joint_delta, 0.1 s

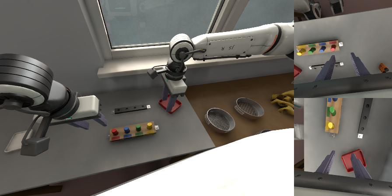R joints 108 50 -107 119 -81 82 -17, 390 -200 113, 0 0 -100, 99 -11 0, 56. L joints 110 38 -100 131 -89 80 -94, 361 114 144, 21 -3 -98, 11 99 0, 55. Torso joints 327. Base. Camera 144 -23 492, 62 -19 -76, -30 -95 0

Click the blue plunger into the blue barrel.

R500500500500500500500500 L502514499502501505489500 B500500500
